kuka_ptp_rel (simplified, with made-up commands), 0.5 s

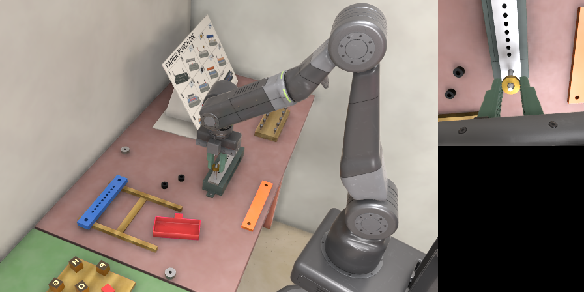R joints -17 26 99 0 54 -86, 472 58 96, 0 0 -100, -97 -23 0, 23. Torso joints 383. Base. Camera 18 801 908, 40 -65 -65, -82 -57 7

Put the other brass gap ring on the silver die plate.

PTP_REL {A1 -0.06, A2 1.31, A3 0.81, A4 0.00, A5 -2.13, A6 0.06}
GRIP(0.0)
